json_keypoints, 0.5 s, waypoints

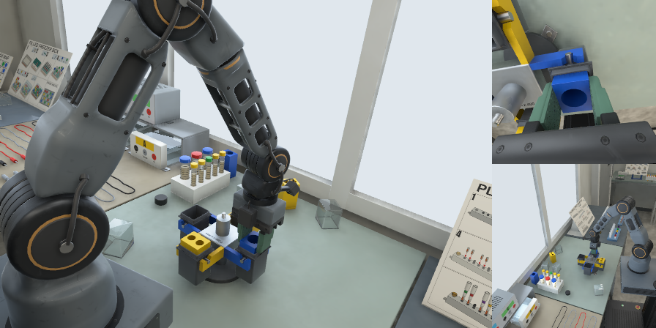R 390 -158 124, 0 1 -100, -20 -98 -1, 38. Base. Camera -191 -369 591, 83 35 -43, 43 -90 9
{"arm": {"points": [389.8, -159.1, 243.7, 395.7, -129.6, 123.9, 383.9, -186.7, 123.5]}, "base": [0.0, 0.0, 0.000]}

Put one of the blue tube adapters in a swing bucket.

{"arm": {"points": [390.1, -159.1, 242.2, 397.1, -124.2, 122.4, 383.0, -192.1, 121.9]}}
